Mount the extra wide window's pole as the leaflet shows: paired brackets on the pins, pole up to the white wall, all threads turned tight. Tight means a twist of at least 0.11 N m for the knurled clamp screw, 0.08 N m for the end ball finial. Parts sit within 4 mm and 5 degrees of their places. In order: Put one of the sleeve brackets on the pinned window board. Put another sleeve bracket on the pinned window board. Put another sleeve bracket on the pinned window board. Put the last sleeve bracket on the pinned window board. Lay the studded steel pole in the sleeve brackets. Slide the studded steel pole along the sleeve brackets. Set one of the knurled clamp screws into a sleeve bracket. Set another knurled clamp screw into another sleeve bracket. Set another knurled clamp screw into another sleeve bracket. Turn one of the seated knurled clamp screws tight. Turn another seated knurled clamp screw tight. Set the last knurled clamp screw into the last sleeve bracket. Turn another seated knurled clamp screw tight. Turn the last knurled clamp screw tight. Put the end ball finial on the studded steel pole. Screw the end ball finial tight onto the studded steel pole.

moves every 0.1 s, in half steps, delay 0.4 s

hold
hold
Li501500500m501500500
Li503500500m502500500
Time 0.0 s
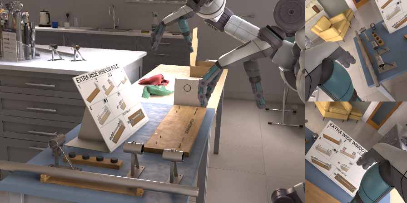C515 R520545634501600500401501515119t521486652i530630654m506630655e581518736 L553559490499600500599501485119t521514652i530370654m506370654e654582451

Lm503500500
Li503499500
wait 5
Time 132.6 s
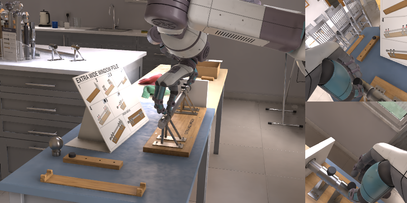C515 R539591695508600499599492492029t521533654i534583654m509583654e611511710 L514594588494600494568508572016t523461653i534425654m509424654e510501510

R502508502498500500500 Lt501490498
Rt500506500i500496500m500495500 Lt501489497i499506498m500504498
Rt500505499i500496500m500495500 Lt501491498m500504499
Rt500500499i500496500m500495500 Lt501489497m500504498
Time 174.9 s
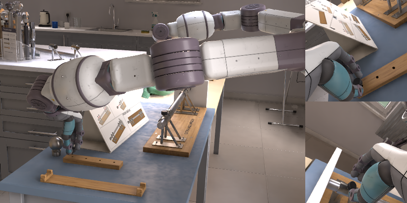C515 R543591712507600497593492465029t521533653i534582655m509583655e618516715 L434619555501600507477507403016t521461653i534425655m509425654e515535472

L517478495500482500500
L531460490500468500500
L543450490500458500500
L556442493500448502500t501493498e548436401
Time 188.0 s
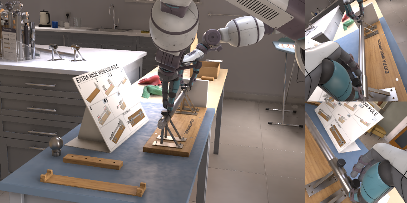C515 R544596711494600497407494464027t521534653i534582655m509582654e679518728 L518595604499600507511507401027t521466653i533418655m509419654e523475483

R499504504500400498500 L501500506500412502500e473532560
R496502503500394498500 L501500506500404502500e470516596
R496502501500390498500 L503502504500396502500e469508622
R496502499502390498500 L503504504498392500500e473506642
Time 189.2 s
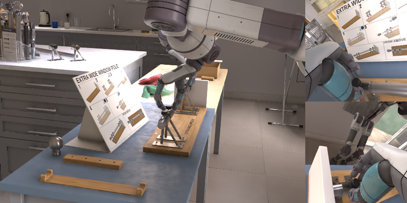C515 R543596712503600492571492430027t521534653i534582655m509582654e624520718 L517595605494600500592506538027t521466653i533419655m509419654e510504515

R502502502502500500500m500495500 Li500506500m500501500
Rt501503499i500497499m500499499 Lt500495498i499504498m499503498
Rt502508498i499493498m500498498 Lt501488497i499505497m499505497
Rt501510497i499491498m500496497 Lt502483495i498506497m499506497
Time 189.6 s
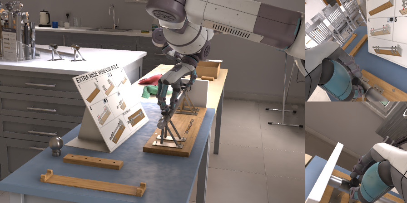C515 R542596711506600496593493464018t521538653i534578656m509576655e618518715 L517595605495600497569506572018t521462654i534425655m510423655e513495529

Rt501511497i499491498m500494498 Lt502484496
R500500502t501512497m499494498
Lm500506498
R500500502500508500500t502513496i498492497 L502500500500508500500i499508497
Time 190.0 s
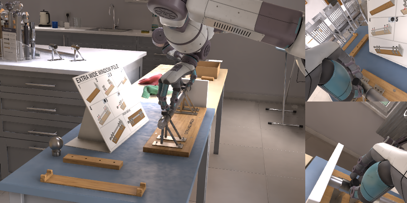C515 R543596711507600497593493465016t521539653i534577655m509575655e617518715 L517595604495600496568506573016t521463653i534428655m509425654e513496529

R500500502500534500500 L502500500500534500500e503482483
R500500502500562500500 L502500500500562500500
R503500504500588500500e545512522 L502500498500588500500e501470435
R502500502500604500500 L502500498500602500500
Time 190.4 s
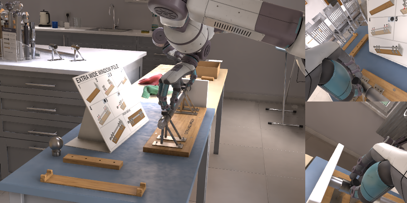C515 R543596712507600497593493464014t521540653i534575655m509573654e618518715 L518595605496600496568506573014t521460653i534426655m509424654e513496529

R504500501498610500500e590506535 L501500496502610500500e504476383
R504500501498612502500 L499500496502610500500
R504500501498612502500e623500535 L499500496502610500500e513492361
R504500501498610502500 L499500496502606498500t500486496e515516356
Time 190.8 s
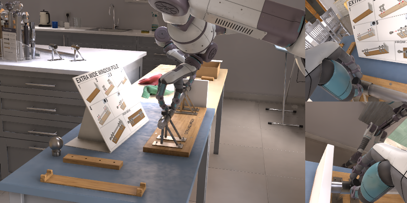C515 R543596712505600495573493432013t520540652i534575655m508573654e622520717 L518595605494600497591507541014t522460653i534427654m509425654e513491522

R504500501498608502500 L499500496504598497500e516534362
R504500499498604502500 L497500496504590497500
R504500499499596504500 L497502496504582497500e517524419
R504500499499586504500t505513497 L498502498502576498500
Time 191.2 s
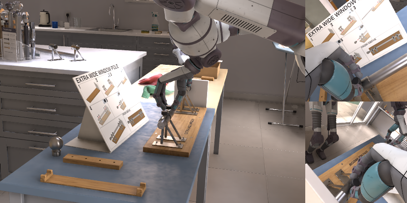C515 R543596712501600494504494400013t519540652i534574655m508573654e642521724 L518595604493600501594507466014t522460653i534427654m509425654e515488498

R502500498499576504500 L498502498502566498500e512488479
R502500498498568502500e557484499 L498502500502556498500
R502500498500560502500 L498500500502544498500e509460517
R502500498500552502500 L498500502502534500500e505474515
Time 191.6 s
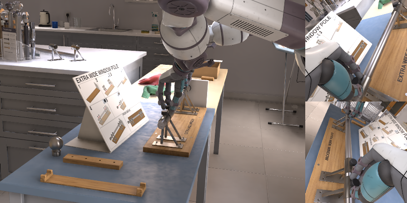C515 R543596712498600495436495423013t519540652i534575655m508573654e666520728 L518595604496600505554506416014t521460653i534427654m509424654e518492477

R502500498500546502500 L496502501502528498500e498510498
R499500496500542502500e518500498 L496500501500526498500e490544482
R499500496500540502500 L496500501500530500500t501489497i498506498m500505498e484588460
R499500496500540500500 L498500500500538500500t501487496i498507498
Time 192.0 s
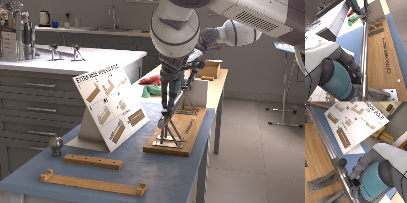C515 R544596712495600497407494462013t520540653i534575655m508573654e678517728 L518595604498600507515507401014t521460653i534427654m509424654e521485477

R499500496502542500500 L498502500500546500500t501486496m500506498
R500502498502544500500 L496502501500556498500i499508498
R500500500502550500500 L496500501500566498500t500486496
R498500498500554500500 L496502503502574498500e477568541
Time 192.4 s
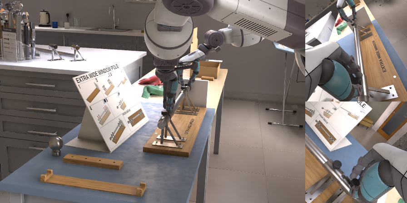C515 R544596711494600498401494489013t520540653i534575655m508573654e682516728 L518595604500600507498507400014t521460653i534427654m509424654e519493473

R497502496500564500500 L496502503500586500500
R498500498502572500500 L496502503500598500500e471538593
R496500499502584500500 L499502504498606500500
R495500497502594500500e398480498 L499502506498610500500e476514627
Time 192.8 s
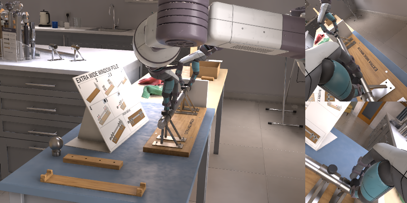C515 R544596711494600501403495524013t520540653i534575655m508573654e681516728 L517595604502600506458507409014t521460653i534426655m509424655e516511472

R495500497504602499500 L499502506496612501500
R496500499504608497500e360480483 L499502504496612501500e490494634
R494502499502610498500e357478475 L501502504496612503500e498476625
R494500499502612498500e361482468 L501502504496612503500e504470615
